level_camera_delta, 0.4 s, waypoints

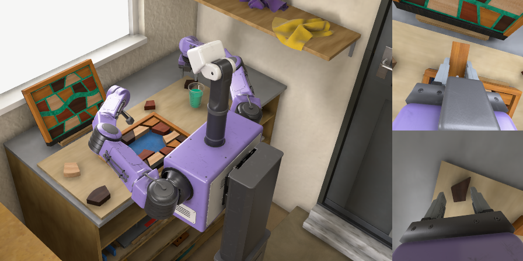R 37 1382 1999, 4 97 22, 98 1 -21, 60. L -315 1357 1586, -35 90 26, 60 0 80, 38. Base. Camera 1457, 3 65 76, 100 -5 0

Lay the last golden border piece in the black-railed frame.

R500500500 L521499463500585499497 B500500500
